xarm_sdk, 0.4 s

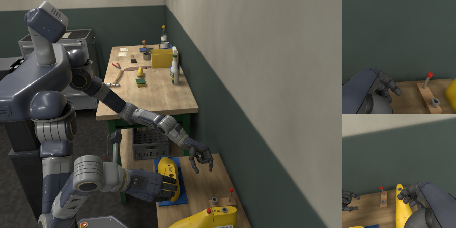R 384 -355 251, 28 64 -72, 91 -41 0, 81, tips 15 -2 124, 21 95 126, 4 95 125, -12 95 122, -27 93 108. L 579 -151 87, 8 -72 -69, -100 -8 -3, 23, tips 15 -20 124, 15 -73 126, 6 -43 74, -10 -40 66, -21 -39 59. Base. Camera 365 -938 823, 9 86 -51, 99 -12 -2
right.set_servo_cartesian([383.8, -355.3, 250.5, 179.9, -44.1, 66.2])
right.set_gripper_position(722)
right.move_thumb(15.2, -1.7, 124.3)
right.move_index(20.7, 95.0, 125.6)
right.move_middle(4.1, 94.7, 125.4)
right.move_ring(-12.5, 95.2, 121.6)
right.move_little(-27.2, 92.9, 107.8)
left.set_servo_cartesian([578.7, -151.1, 87.0, -177.3, -46.7, -87.4])
left.set_gripper_position(207)
left.move_thumb(15.1, -19.9, 124.2)
left.move_index(15.0, -73.3, 125.7)
left.move_middle(6.1, -43.3, 74.5)
left.move_ring(-9.6, -40.4, 66.3)
left.move_little(-21.4, -38.8, 59.3)
base.move(0.0, 0.0, 0.0)

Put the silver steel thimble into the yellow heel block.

right.set_servo_cartesian([383.9, -355.5, 250.4, 180.0, -44.2, 66.2])
right.set_gripper_position(718)
right.move_thumb(15.5, -1.5, 124.2)
right.move_index(20.7, 95.1, 125.6)
right.move_middle(4.2, 94.4, 125.2)
right.move_ring(-12.4, 95.0, 121.5)
right.move_little(-28.0, 96.4, 106.1)
left.set_servo_cartesian([595.5, -220.9, 65.9, -179.5, -51.8, -89.0])
left.set_gripper_position(205)
left.move_thumb(15.2, -20.4, 124.3)
left.move_index(14.8, -73.4, 125.7)
left.move_middle(6.0, -44.1, 74.7)
left.move_ring(-9.7, -40.4, 66.4)
left.move_little(-21.3, -38.8, 59.2)
base.move(0.1, 0.2, 0.0)
